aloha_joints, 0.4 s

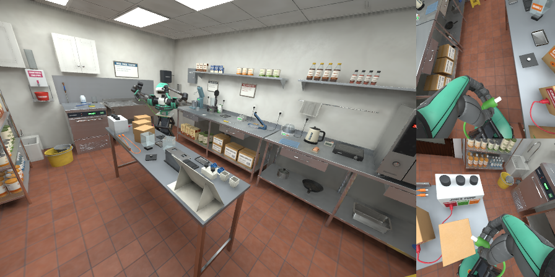R joints 148 46 -109 95 -67 110 -51, 441 -198 1263, 6 42 -90, 16 -90 -41, 15, tips 15 30 124, 23 60 125, 5 60 126, -10 43 56, -22 42 51. L joints 139 47 -97 96 108 -115 132, 440 202 1260, 7 -42 -91, -16 -90 40, 16, tips 17 -30 124, 24 -60 126, 7 -60 125, -11 -43 56, -22 -42 51. Torso joints 274. Base. Camera 2564 1045 1679, -92 -8 -38, -12 99 9
[2.434, 0.825, -1.699, 1.683, 1.883, -2.007, 2.295, 0.16, 0.017, -0.030, 0.124, 0.024, -0.060, 0.126, 0.007, -0.060, 0.125, -0.011, -0.043, 0.056, -0.022, -0.042, 0.051, 2.585, 0.795, -1.894, 1.666, -1.170, 1.917, -0.894, 0.16, 0.015, 0.030, 0.124, 0.023, 0.060, 0.125, 0.005, 0.060, 0.126, -0.010, 0.043, 0.056, -0.022, 0.042, 0.051, 0.274, 0.000, 0.000, 0.000]

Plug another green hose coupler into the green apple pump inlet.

[2.435, 0.825, -1.699, 1.683, 1.883, -2.007, 2.294, 0.01, 0.020, -0.057, 0.113, 0.022, -0.047, 0.121, 0.005, -0.047, 0.119, -0.011, -0.043, 0.056, -0.022, -0.042, 0.051, 2.585, 0.795, -1.894, 1.666, -1.169, 1.918, -0.894, 0.00, 0.017, 0.057, 0.114, 0.022, 0.048, 0.121, 0.005, 0.045, 0.119, -0.010, 0.043, 0.056, -0.022, 0.042, 0.051, 0.274, 0.000, 0.000, 0.000]
